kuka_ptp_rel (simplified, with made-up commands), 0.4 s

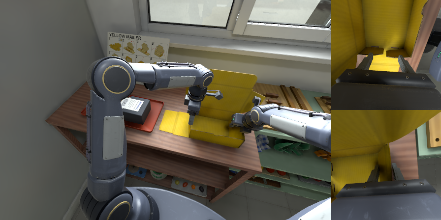R joints -10 26 -5 106 -29 27 22, 532 -178 39, 42 10 -90, 6 -100 -8, 37. L joints -17 39 14 82 -28 72 -47, 492 38 82, 0 -1 -100, -100 -4 0, 74. Torso joints 384. Base. Head 18 48. Camera 47 25 596, 64 21 -74, 32 -95 0

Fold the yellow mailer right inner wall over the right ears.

R: PTP_REL {A1 -4.45, A2 1.85, A3 -4.91, A4 1.09, A5 -5.97, A6 -2.98, A7 5.83}
R: GRIP(33.9)
L: GRIP(74.1)
